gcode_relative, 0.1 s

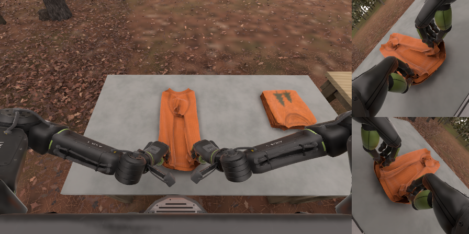R 299 -87 59, -4 6 -100, 92 39 -1, 0, tips 15 52 119, 24 56 124, 3 57 124, -13 54 122, -27 55 110. L 295 50 58, -3 -5 -100, -91 41 0, 0, tips 13 -49 120, 23 -57 125, 3 -61 125, -13 -54 121, -27 -56 109. Base. Head 0 55. Camera 95 0 647, 57 0 -82, 0 -100 0

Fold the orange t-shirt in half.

T1 G91 G1 X3.4 Y-0.5 Z6.9 A0.1 B-0.5 C0.0 S0.0
T1 M100 (ring) 0.0 -1.6 0.0
T2 G91 G1 X3.3 Y0.2 Z7.7
